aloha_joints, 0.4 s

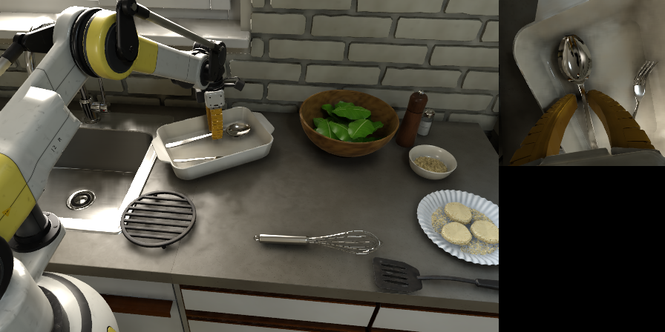R joints -76 71 122 0 90 54, 211 725 931, 0 0 -100, 37 -93 0, 20. Torso joints 256. Camera 411 -208 1620, -8 75 -65, 99 10 0
[-1.326, 1.242, 2.134, 0.000, 1.569, 0.945, 0.18, 0.256]

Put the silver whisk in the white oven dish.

[-1.324, 1.184, 2.089, 0.001, 1.569, 0.943, 0.36, 0.256]
